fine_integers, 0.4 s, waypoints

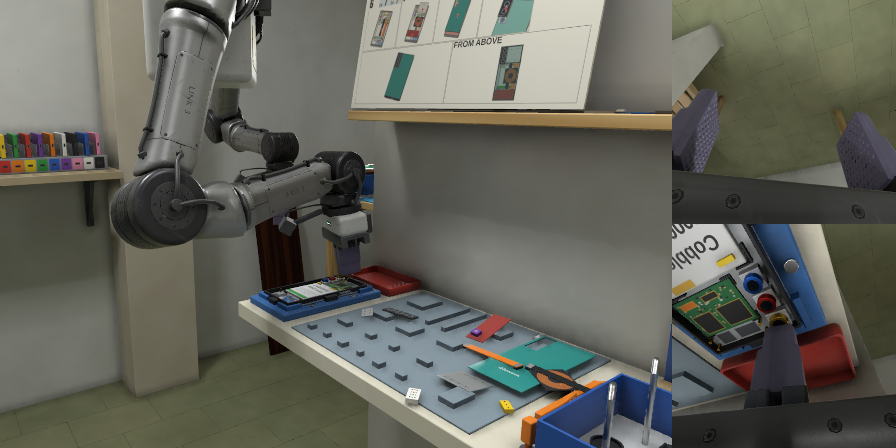R 256 -192 37, 14 4 -99, -27 96 0, 0. L 140 235 49, 0 0 -100, 0 100 0, 94. Base. Camera 122 -1128 314, 11 97 -21, 99 -11 1
25575,-19155,3707,-4060,29744,266,0,14026,23485,4870,1,31413,-1,9400,0,0,0

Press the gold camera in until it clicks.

25571,-19101,2593,-4685,29667,303,0,14001,23497,4879,2,31416,1,9400,5,0,-2
